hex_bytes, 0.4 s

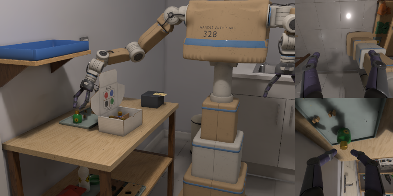R -360 483 1551, -39 83 -40, 71 -1 -71, 35, tips 0 -26 146, 0 26 146. L 587 357 1301, 0 100 0, -93 0 37, 126, tips 0 75 146, 0 -74 147. Base. Camera 574, 0 27 96, 100 0 0

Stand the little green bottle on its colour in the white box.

8617FD8E881C8057EAB80800800800800800800804800801800800800000800800800800800800800800800
